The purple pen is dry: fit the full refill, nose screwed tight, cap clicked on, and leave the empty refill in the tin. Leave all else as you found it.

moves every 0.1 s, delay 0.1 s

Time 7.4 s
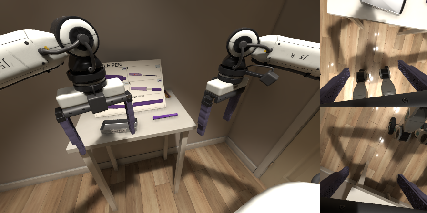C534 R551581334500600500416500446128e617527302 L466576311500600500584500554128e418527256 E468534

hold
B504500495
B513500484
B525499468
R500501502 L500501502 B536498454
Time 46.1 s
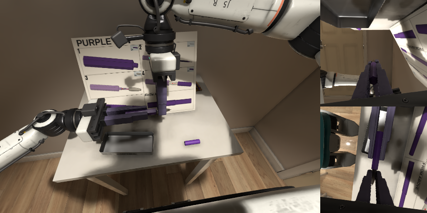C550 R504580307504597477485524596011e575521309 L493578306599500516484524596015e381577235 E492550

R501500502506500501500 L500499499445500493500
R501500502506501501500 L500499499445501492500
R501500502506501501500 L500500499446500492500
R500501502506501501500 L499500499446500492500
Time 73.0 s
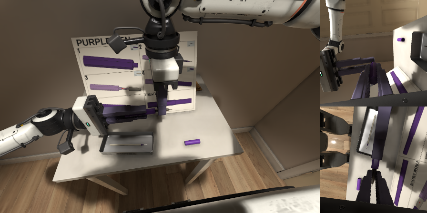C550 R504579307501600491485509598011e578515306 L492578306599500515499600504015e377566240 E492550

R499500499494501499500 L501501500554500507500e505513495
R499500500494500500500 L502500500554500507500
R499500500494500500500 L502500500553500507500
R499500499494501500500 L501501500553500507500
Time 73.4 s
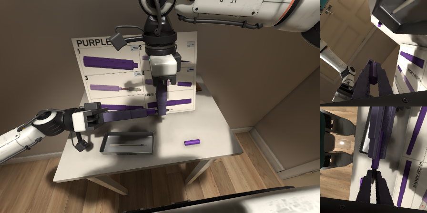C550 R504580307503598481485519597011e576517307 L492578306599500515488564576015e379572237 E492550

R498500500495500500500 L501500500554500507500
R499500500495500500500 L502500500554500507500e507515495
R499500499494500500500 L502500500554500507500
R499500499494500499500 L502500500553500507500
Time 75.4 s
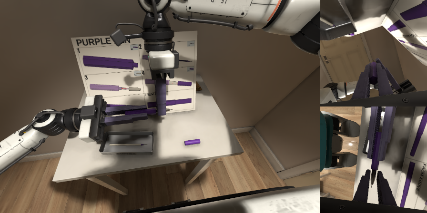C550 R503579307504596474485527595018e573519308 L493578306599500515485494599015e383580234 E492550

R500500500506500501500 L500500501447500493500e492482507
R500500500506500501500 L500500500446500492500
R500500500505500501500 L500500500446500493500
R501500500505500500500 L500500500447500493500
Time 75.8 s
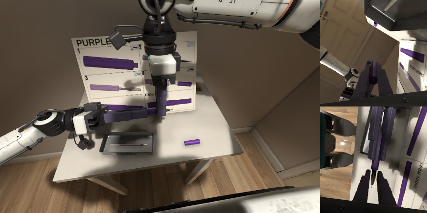C550 R503579307502598483485517597018e576518308 L493578306599500515489570570015e379573237 E492550

R500500500506500501500 L500500500447500493500
R500500501506500501500 L499500500447500493500
R500500501505500501500 L500500500447500493500
R500500500505500501500 L500500500447500493500e496484507
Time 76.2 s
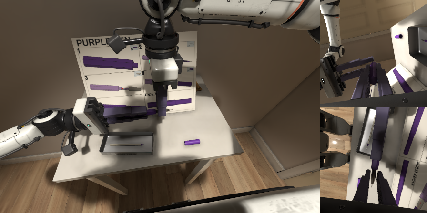C550 R503579307501600491485509598018e577516307 L493578306599500515501600496015e377567239 E492550

R500500500506501501500 L500500500447500493500
R500500500506500501500 L500499500447500493500
R500500500505500501500 L500500500446500493500
R500500501506500500500 L500500500446500493500
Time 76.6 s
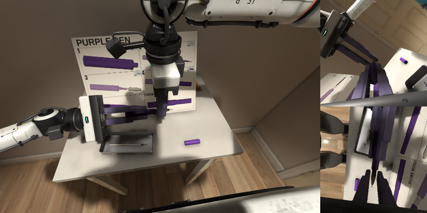C550 R503579307499600500485500599018e579514306 L493578306599500515512564424015e376561242 E492550

R501500500506500500500 L500500500447500493500
R500500500505500501500e502493497 L500500499447500492500
R500500500505500501500 L500500500447500492500
R500499500506500501500 L500499500447500493500
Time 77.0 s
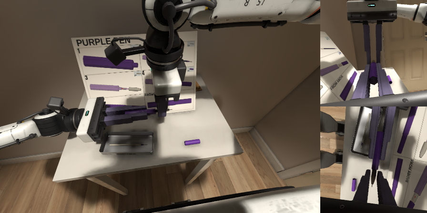C550 R503579308498600509485491599018e579512305 L493578306599500516516486402015e375555244 E492550

R500500500506500501500 L500500500447501493500e501484509
R500500500505500501500 L500500500447500493500
R500500501505500501500 L500500500447500493500
R500501501506500501500 L500500500447500492500
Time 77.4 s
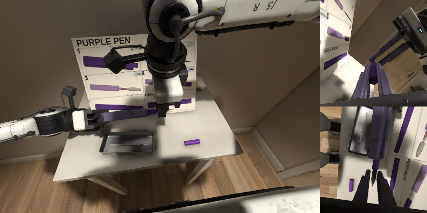C550 R503579307497598517486482597018e580510304 L493578306599500516509417445015e376549248 E492550

R500503501505500501500 L500500500450500493500
R500502500503500500500 L501500500469500496500
hold
hold
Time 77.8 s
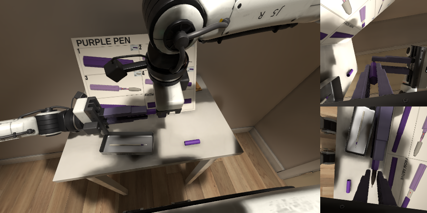C550 R503580308496597524486476596018e580509304 L493578306599500516500400500015e376545250 E492550

R500500500500500500489
hold
hold
hold
hold
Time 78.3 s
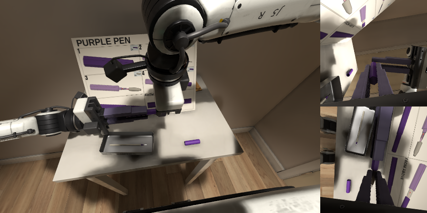C550 R503580308496597524486476596011e580509304 L493578306599500515500400499015e376544250 E492550

hold
R500500500497500500504 L499500500523500503500
R500501500495500499500 L499500500546500506500
R500501500494500499500 L500500500552500507500e499511495
R500500499494500499500 L500499500553500507500
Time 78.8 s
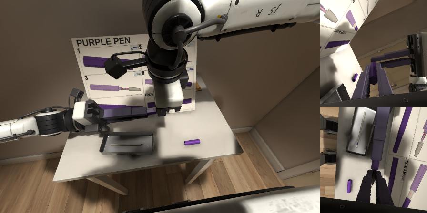C550 R503580308497598520486480597011e580510304 L493578306599500516506406465015e376547249 E492550

R501500499495500499500 L500499500554500507500
R500501500495500499500 L500499500554500507500
R500501500494500499500 L500499500553500507500
R500501499494500499500 L500499500553500507500
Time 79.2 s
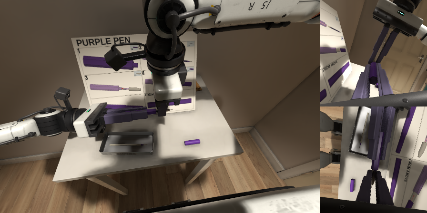C550 R503580308498599511485488598011e580511305 L493578306599500516515464408015e375553246 E492550

R500501499495500499500 L500499500553500507500
R500501500495500499500 L500499500553500507500
R500501500494500499500 L500500500554500507500
R500501500494500499500 L500500500554500506500e502512495
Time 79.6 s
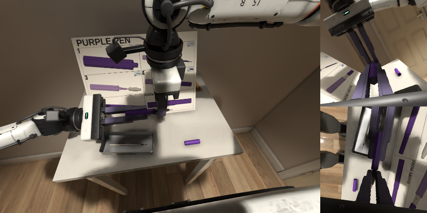C550 R503580307499600503485497599011e579513306 L493578306599501515514544411015e376559243 E492550

R500501500495501499500 L500499500553500506500
R500500500495501499500 L500499500553500507500
R500500499495500499500 L500499499553500507500
R500501500495500499500 L500500500553500507500
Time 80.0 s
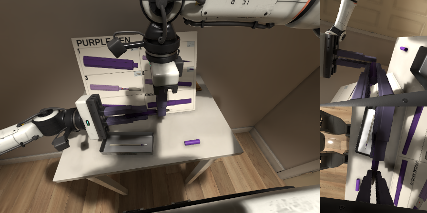C550 R503580307501600493485507599011e578515306 L493578306599501515504596473015e377564241 E492550

R501501500494501499500 L500500500554500507500
R501500500494501499500 L500500500554500506500
R500500500495500499500 L500500500553500506500
R500500500495500499500 L500500500553500507500
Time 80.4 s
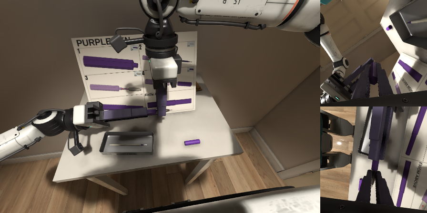C550 R503580307502599484485516598011e576517307 L493578306599500515491584553015e378571238 E492550

R500500499494501499500 L500500500553500507500e505513495
R500500500494500499500 L500500500553500507500
R500500500495500499500 L500499500554500507500
R500500499495501500500 L500499500554500507500
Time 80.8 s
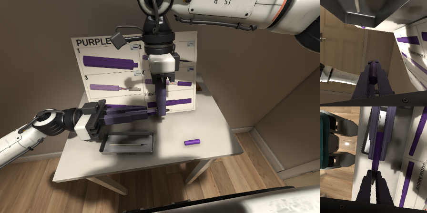C550 R503580307504597476485525596011e574519308 L493578306599500516485517597015e381577235 E492550

R500500499494500500500 L500500500553500507500
R500500500494500499500 L500500500553500507500e510515495
R500500500495500499500 L500500500553500506500
R500500499495500499510 L500500500550500506500
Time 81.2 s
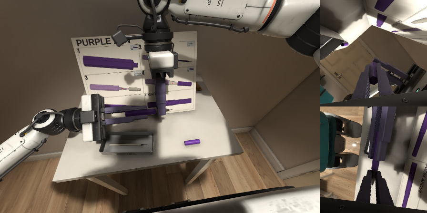C550 R503580307505594467486533593011e572521309 L493578306599500516488438578015e385584232 E492550

R500501500497500500507 L500500500531500504500
R500501500
L500499500501500500500
hold
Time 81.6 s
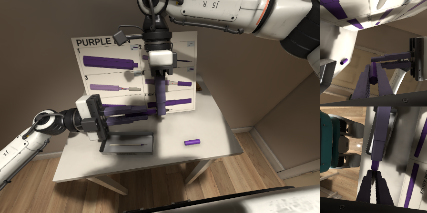C550 R503580307506593463486538592018e571522309 L493578306599500516494409541015e389589231 E492550

L500500500
L500500500496500500500
R500500500502500500500 L500500500477500497500
R500500500505500500500 L500500500457500494500e489485505
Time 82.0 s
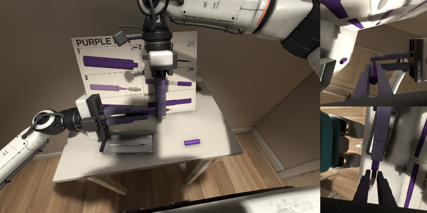C550 R503580307505593463486537592018e571522309 L493578306599500516493412547015e388588231 E492550

R500500501506500501500 L500500500448500492500
R500500501506500501500 L500500500446500492500
R500500500506500501500 L500500500447500493500
R500500500506500501500 L500500500447500493500
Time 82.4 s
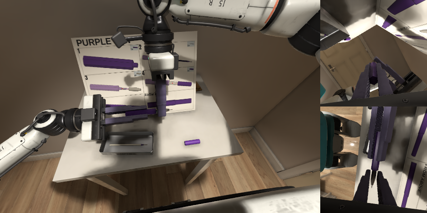C550 R503580307504596472486528595018e573520308 L493578306599500515485473595015e384582233 E492550

R500499500505500501500 L500500500447500493500e491482506
R500500501505500501500 L500500500447500493500
R500500501506500501500 L499500500446500493500
R500500501506500501500 L500500500446500492500
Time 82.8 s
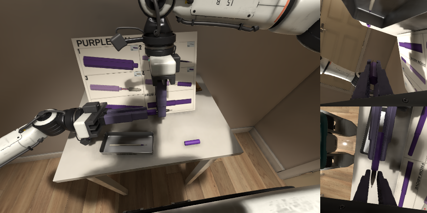C550 R503581307503598480485520597018e575519308 L493579306599500515487553584015e380575236 E492550

R499500500505500501500 L500500500447500493500
R500500500505500500500 L500500500447500493500
R500500500506500500500e503492497 L500500500447500493500
R500500500506500501500 L500500500447500493500
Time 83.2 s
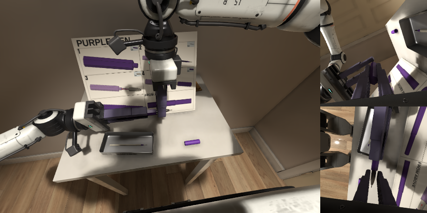C550 R503580307502599489485511598018e577517307 L493578306599500515498599517015e378569239 E492550

R500500501506500501500 L500500500447500493500e496483508
R500500501505500501500 L500500500446500493500
R500500500505500501500 L499500500446500493500
R500500500506500501500 L500500500447500493500
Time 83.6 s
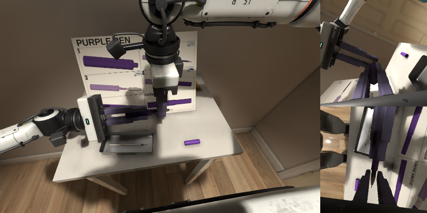C550 R503580307500600498485502599018e578514306 L493578306599500515510578439015e376562242 E492550

R500500500506500501500 L500499500447500493500
R500500501505500501500 L500500500447500493500
R500500501505500501500 L500500500447500493500
R500499500506500501500 L500500500447500492500
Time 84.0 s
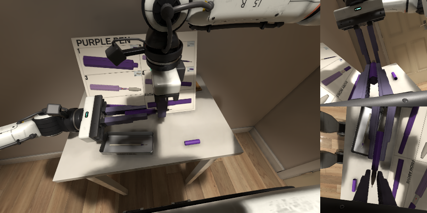C550 R503580308499600507485493599018e579512305 L493578306599500516516507401015e375557244 E492550

R500499500506500501500 L501500499447500492500
R500500500505500501500 L500500499447501493500
R500501501505500500500 L500499500447501493500e502483510
R500500501506500500500 L500500501446500493500
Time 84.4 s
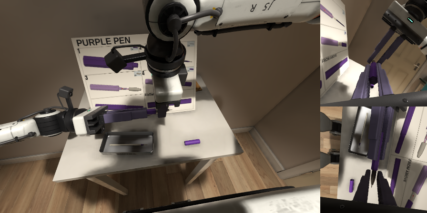C550 R503580308497599515485484598018e580511304 L493578306599500515511431429015e375551247 E492550

R500500500506500501500 L500500500446500493500
R500500500505500501500 L500500499451500493500
R500500500 L500500500470500496500
R499500500501500500500
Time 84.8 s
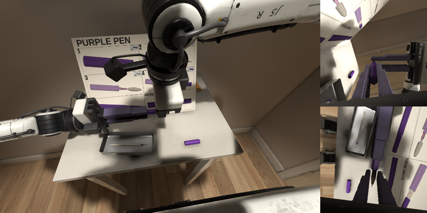C550 R503580308496597523485476596018e580509304 L493578306599500515501400496015e376545250 E492550

L500500500499500500500
R500500500500500500489
hold
hold
hold
